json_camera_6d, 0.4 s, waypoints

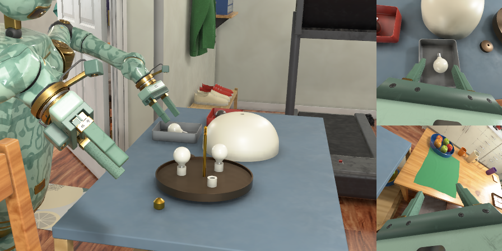R -110 59 773, 73 68 -7, 18 -29 -94, 80. L -58 -33 1673, 61 80 -2, -40 29 -87, 66. Base. Camera 526, 2 -96 -29
{"right": {"position": [-0.110, 0.059, 0.773], "rotation": [0.661, -0.671, 0.337, 0.181, -0.294, -0.939], "gripper": 0.080}, "left": {"position": [-0.058, -0.033, 1.673], "rotation": [0.688, -0.534, -0.491, -0.400, 0.286, -0.871], "gripper": 0.066}, "base": [0.000, 0.000, 0.000]}

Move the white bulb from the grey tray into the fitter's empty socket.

{"right": {"position": [-0.110, 0.060, 0.773], "rotation": [0.661, -0.670, 0.338, 0.182, -0.293, -0.939], "gripper": 0.080}, "left": {"position": [-0.047, -0.002, 1.671], "rotation": [0.688, -0.419, -0.593, -0.488, 0.338, -0.805], "gripper": 0.062}, "base": [0.000, 0.000, 0.000]}
